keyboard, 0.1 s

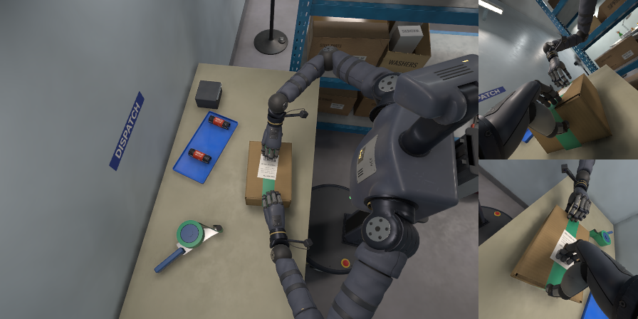R 83 1039 528, -1 99 13, -17 13 -98, 59, tips 15 10 124, 20 83 126, 4 84 126, -13 85 122, -27 87 109. L 75 1069 305, -7 70 71, 6 72 -69, 45, tips 15 -17 124, 21 -76 126, 4 -77 126, -12 -78 121, -28 -80 109. Base. Camera 1164, -6 91 42, 100 7 0

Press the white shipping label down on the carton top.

R> r9 z26 thumb 0 -6 1 index 1 8 -1 middle 0 6 0 ring 0 6 0 little 0 4 -2 L> r10 z22 thumb 0 6 0 index 1 -8 0 middle 0 -7 1 ring 0 -6 0 little 0 -4 0
